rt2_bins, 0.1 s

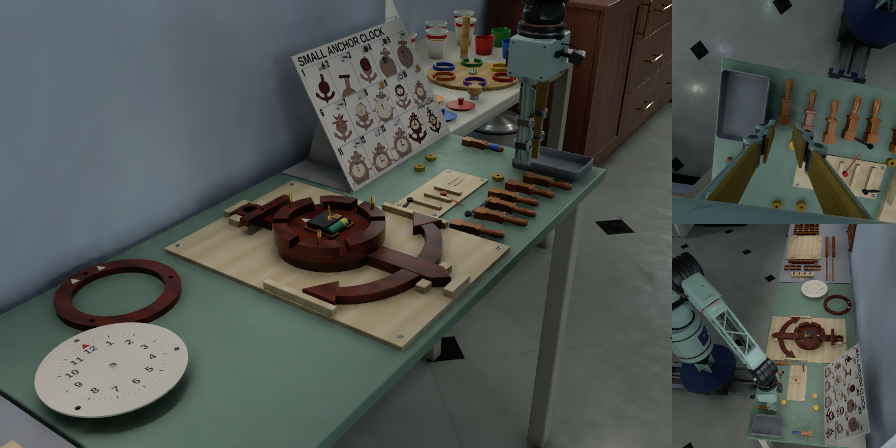R 737 -511 60, 0 1 -100, -4 100 1, 34. Base. Camera 175 898 657, 53 -71 -46, -80 -60 -1

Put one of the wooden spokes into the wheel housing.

0 128 128 128 128 128 128 206 128 128 128
